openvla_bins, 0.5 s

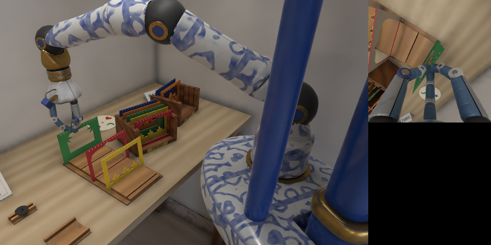R -325 14 891, 5 89 45, -81 -23 54, 0, tips 0 -8 147, 8 5 146, -5 5 146. Base. Camera 1386, 4 -86 -51

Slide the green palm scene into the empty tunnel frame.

130 83 102 134 126 132 0 128 128 128 128 127 127 127 127 129 128 128 128
